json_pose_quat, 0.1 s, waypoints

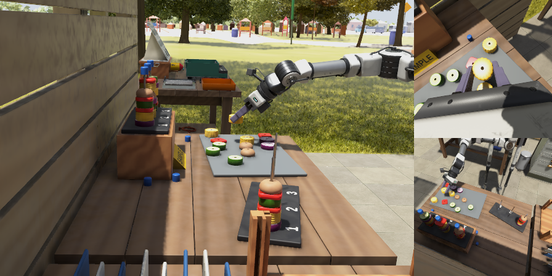R 766 -515 96, 53 -47 -71, -66 -75 1, 42. Base. Camera 1359 780 403, -34 -90 -26, -94 34 3
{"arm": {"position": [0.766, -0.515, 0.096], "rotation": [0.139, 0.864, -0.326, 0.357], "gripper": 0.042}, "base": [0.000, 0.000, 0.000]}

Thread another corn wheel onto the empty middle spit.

{"arm": {"position": [0.789, -0.432, 0.120], "rotation": [0.141, 0.862, -0.333, 0.355], "gripper": 0.036}}
